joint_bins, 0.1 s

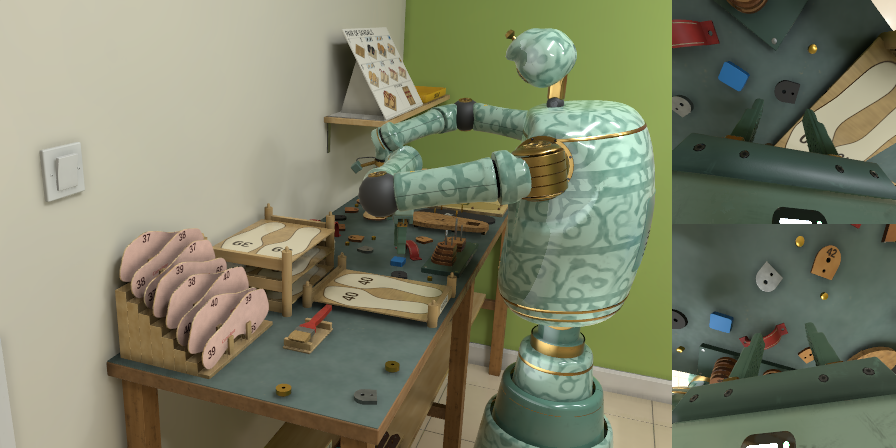R joints 101 31 -102 94 123 -101 56, 501 -154 110, -2 -6 -100, 60 -80 4, 56. L joints 85 20 -88 108 115 -112 -32, 403 32 84, 0 0 -100, -40 91 0, 54. Torso joints 333. Base. Camera -67 1599 645, 36 -88 -30, -92 -39 2

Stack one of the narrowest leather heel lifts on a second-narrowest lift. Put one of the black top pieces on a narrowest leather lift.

124 121 129 101 130 131 129 122 128 128 128 127 128 128 128 124 128 128 128 128
